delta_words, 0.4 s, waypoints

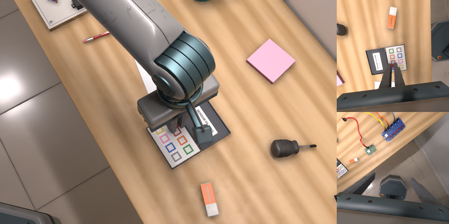R 13 520 -186, 0 100 0, -23 0 -97, 128. L 21 713 227, 0 100 1, -86 0 -52, 9. Camera 1561, 1 94 33, 100 -1 0

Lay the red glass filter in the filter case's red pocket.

R right 0 tipaway 0 L right 1 down 8 near 6 tipaway 0 close 2
